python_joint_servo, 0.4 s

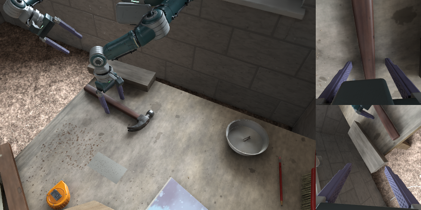R joints 64 44 -54 72 -70 106 -13, 324 -169 172, -37 57 -73, 54 -51 -67, 80. L joints 78 0 -109 49 -94 74 136, 409 68 16, 3 16 -99, -99 13 -1, 80. Torso joints 509. Camera 902 518 793, -56 -29 -77, -46 89 1
right.servo_j([1.115, 0.772, -0.936, 1.255, -1.213, 1.857, -0.221])
right.gripper.move(0.080)
left.servo_j([1.366, -0.003, -1.907, 0.853, -1.634, 1.295, 2.365])
left.gripper.move(0.080)
torso.move(0.509)

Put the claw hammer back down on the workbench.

left.servo_j([1.439, 0.039, -1.887, 0.976, -1.618, 1.348, 2.423])
